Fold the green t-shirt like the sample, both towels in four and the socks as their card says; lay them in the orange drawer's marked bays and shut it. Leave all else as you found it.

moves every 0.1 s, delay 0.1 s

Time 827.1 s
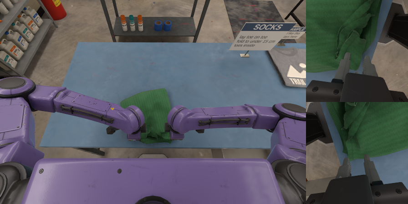C562 R524658292499600504499496600032e608602287 L483658291501600503501503400031e401586302 E500563

R503484507e501491503 L500489517
R503486508501500500508 L500491519501500500508
R503486509 L499491518
R502487508 L499491517501500500500
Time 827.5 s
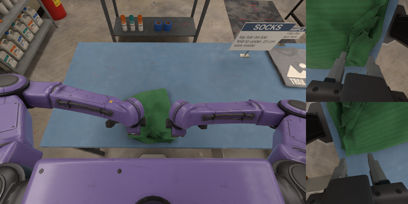C562 R525652294499600504499496600048e609598289 L483654297501600504501504400048e400583302 E500563

R501491505 L499493512
L500497506
hold
hold
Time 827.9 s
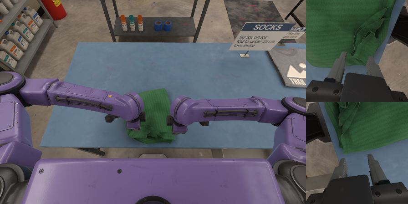C562 R526650296499600505499495600048e610596290 L483652300501600505501505400048e400580302 E500563

hold
R499508495502500500500 L501505499
R498517490502500500497 L501511499500500500503
R497523486503500500500e496517493 L502515499
R497524486503500500500e496518492 L502516499
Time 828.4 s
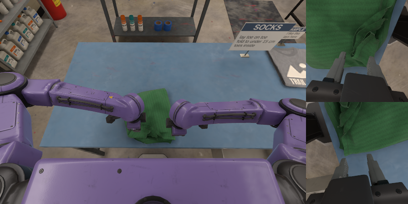C562 R525653294500600506499494600045e609597289 L483654300501600505501504400051e400581302 E500563

R496525485503500500500e496518492 L502516499
R496524486503500500500e496516493 L502516499
R497521490 L501515499
R499517495 L501513500
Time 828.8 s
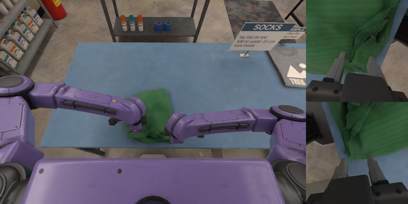C562 R524662289500599510499490599045e608603287 L484660300501600505501505400051e402585302 E500563

R500515499 L500512500e501509498
R500514500 L500512500e501511497
R500513500 L500513500
R500512500 L500512500
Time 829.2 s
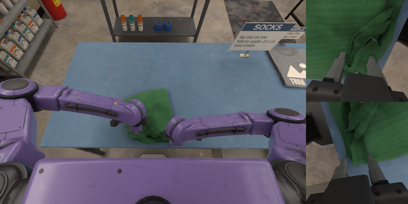C562 R524667288500599510499490599045e607606285 L484664300501600504501504400051e402588302 E500563

R500508499 L500508500
hold
hold
hold
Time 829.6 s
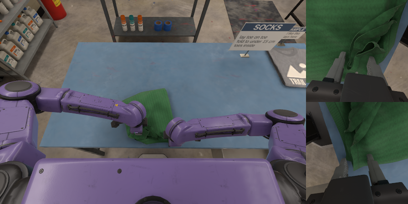C562 R524670288500599510499490599045e607607285 L484667300501600505501505400051e402590301 E500563

R500500500
R500500500500500500497 L500501500500500500497
R500501501 L500501499495500500500
R500501502500500500495 L500502498491500500494
R500501503 L500501497492500500500
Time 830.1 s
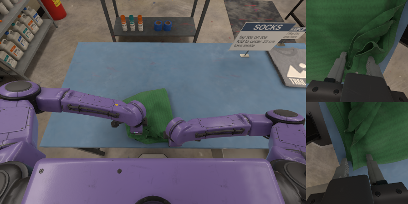C562 R524670288500599511499489599037e607607285 L484667300501600502501502400042e402590301 E500563

R500500503501500500494 L500501496495500500494
R500500503502500500500 L500500496
R500500503503500500494 L500500495500500500493
R500500504 L500499495
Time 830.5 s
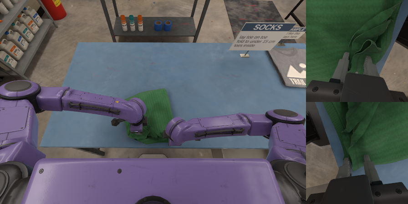C562 R524670289500599512499488599025e607607285 L484668299501600496501496400029e403589301 E500563

R500499504502500500495 L500499496500500500494
R500499504 L500499496501500500500
R500499504501500500495 L500499496501500500494
R500499504e500502498 L500499495502500500500
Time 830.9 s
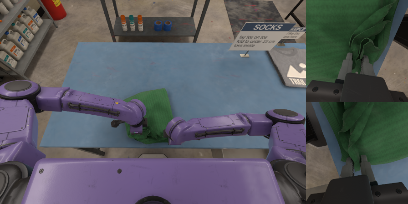C562 R524670291500599514499486599015e607607285 L484667297501600496501496400017e403589301 E500563

R500499503500500500495 L500499495502500500493
R500499503 L500499495502500500500
R500499503500500500494 L500499496502500500495
R500499504500500500494 L500498497502500500495
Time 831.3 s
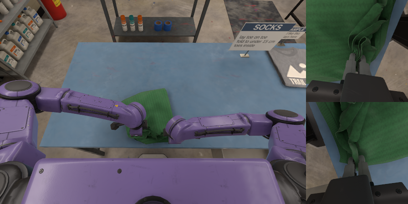C562 R524670292500599514499486599007e607607285 L484667295501600499501499400006e403589301 E500563

R500499503 L500499497
L500499498
hold
L500500500500500500490
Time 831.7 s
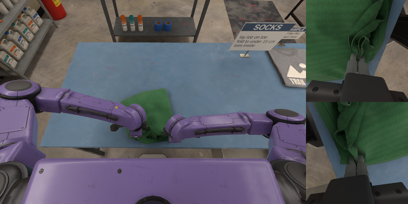C562 R524669293500599514499486599006e607607285 L484666294501600500501500400006e403589301 E500563

R500499501 L500498500
R501490503 L498491502e497497499
R503479505499500500500 L497481504501500500500e494491499
R504471507 L496475506502500500500e493487499
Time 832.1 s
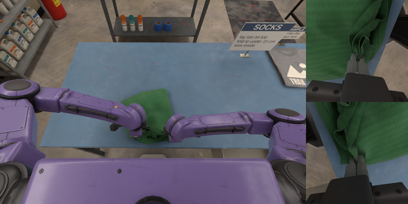C562 R524667293500599514499486599006e607606285 L483665295501600500501500400005e402588301 E500563

R505469507498500500500 L495472507e493484499
R504469507 L495473506502500500500
R504469507498500500500 L495472507502500500500
R504468508e504483507 L495473506502500501500
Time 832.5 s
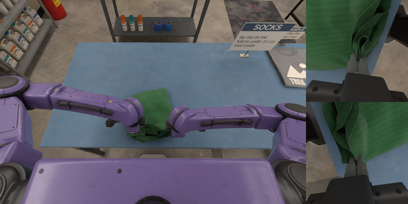C562 R525657296499599512499488599006e610601287 L482655297501600503501503400005e399584301 E500563

R504470507498500500500e503484506 L495474506502500501500
R503479505 L497482504
hold
hold
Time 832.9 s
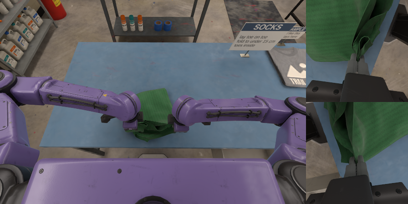C562 R527647298499599511499489599006e611595289 L480647299501600505501505400005e398577301 E500563

hold
hold
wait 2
R499510497 L502497506501500500500
R498520494 L503495513
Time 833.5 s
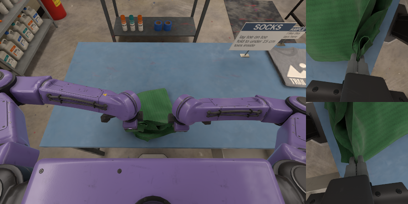C562 R527647298499599511499489599006e611594289 L480647299500600505501505400005e398577301 E500563

R498528491 L504493519502500500500
R498529491e497517492 L504493521502500500500e502498502
R497528491e497518491 L505492520503500500500
R497528490e495518491 L505492519
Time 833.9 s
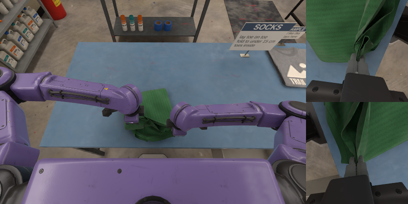C562 R526656296499599510499490599006e610598288 L482645305500600507501507400005e398576301 E500563

R497528490 L504492519503500500500
R498527491500500500507 L504493519
R499519493 L502495514502500500500
R499509495500500500513 L501496509
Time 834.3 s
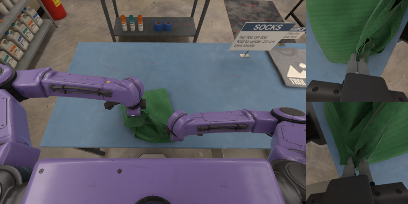C562 R525666293500599510499490599013e609604285 L483642312500600509501509400005e400575303 E500563

R500501496 L500497505
R500497498500500500509 L500497505
R500489500 L501493511502500500500
R501480502500500500509e501493504 L501489518503500500500
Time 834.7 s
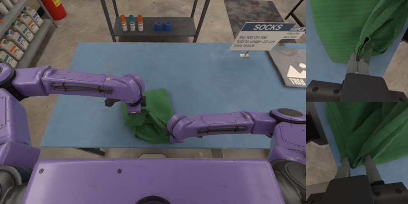C562 R525667291500599510499490599036e609605285 L483641314500599510501510401005e400574303 E500563

R501474503e502490505 L502485523504500500500
R502472505e502489506 L502485524504500500500e501496501
R502475510 L502485523504500500500
R502478515 L501487523504500500500
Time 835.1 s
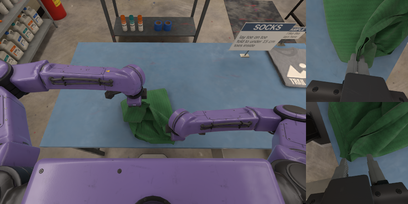C562 R525658293499599510499490599045e609602286 L484636322500599514501514401005e401571303 E500563

R502480519 L500487522503500500500
R502481520500500500504 L500488522503500500500
R503481521 L500488521503500500500
R503482519e501490503 L501489520503500500500e502498501
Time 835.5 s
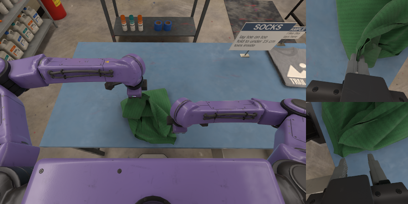C562 R526651299499599510499490599049e610597289 L484632329500598518500518402005e402569304 E500563

R502487513 L501492514
hold
R500499502 L500499502
hold
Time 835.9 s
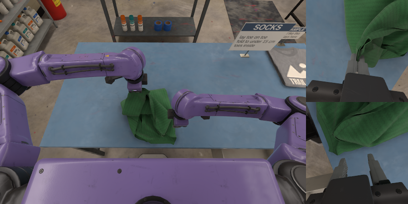C562 R527647303499599510499490599049e611594289 L484630334500598519500519402005e403569304 E500563

hold
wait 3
R495502497499507501500
R490505494498515503500
R487506493497521504500
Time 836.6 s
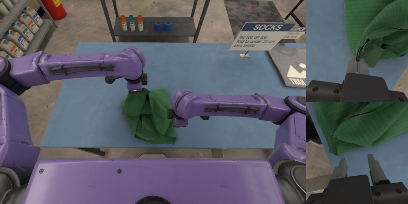C562 R526648303499600510503490599049e610595290 L484630334500598520500520402005e403569304 E500563

R486507493496522505500e493507503
R486506492496522505500e493509502
R486507491496522505497
R487506492497522504500
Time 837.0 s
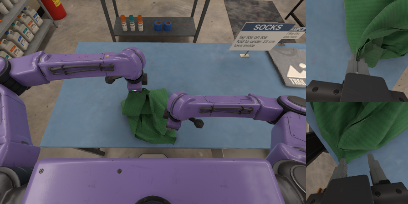C562 R521650300496600506530495595049e608596291 L484630334500598520501520402005e403569304 E500563

R487507493497522504500
R486507493497522505500e494508500
R486507493497522505500e494510499
R486506492497522505500e494510499
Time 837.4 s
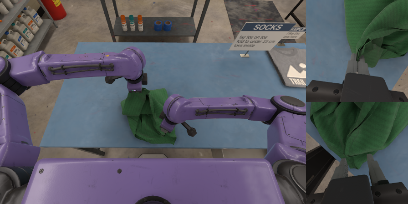C562 R516653298492600504555501584046e605599292 L485629334500598520501520402005e403569304 E500563

R487507493497521505500e494509499
R491512495497514503500e496510497
R495518498498507502497
R498522500498502501497
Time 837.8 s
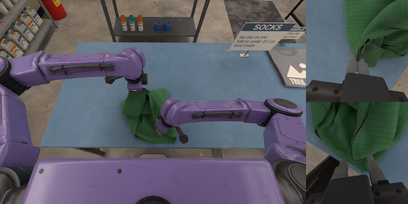C562 R512656296488599503572507569046e603602292 L484629334500598520501520402005e403569304 E500563

R499523501
R500524500499499500500
R499522500499499500500e498511494
R499516500
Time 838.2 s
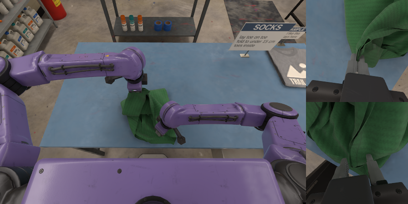C562 R512664296488599501572508569043e602605290 L484629334500598520501520402005e403569304 E500563

hold
hold
hold
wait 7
R501500501500500500494
